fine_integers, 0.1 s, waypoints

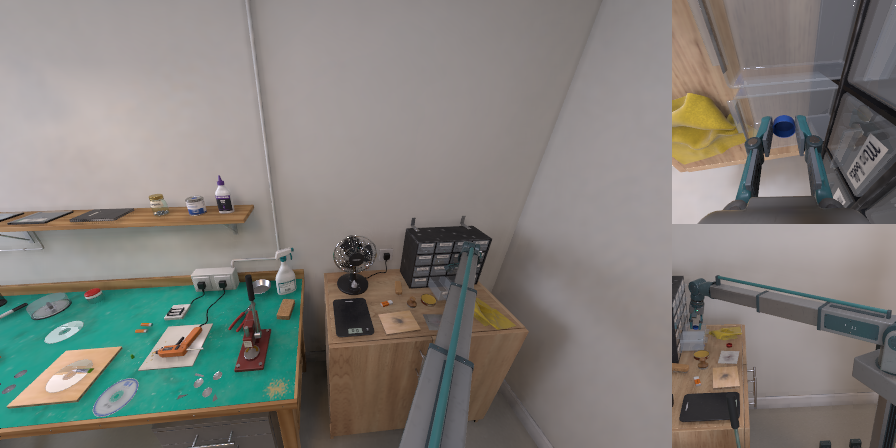R 482 -938 78, 6 -19 -98, 89 -44 14, 28. Base. Camera 33 121 861, 77 -48 -43, -53 -85 0
48179,-93834,7822,25116,15387,-678,2847,0,0,0

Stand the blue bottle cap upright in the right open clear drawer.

48386,-94012,5960,25119,15453,-672,2272,27,40,-3
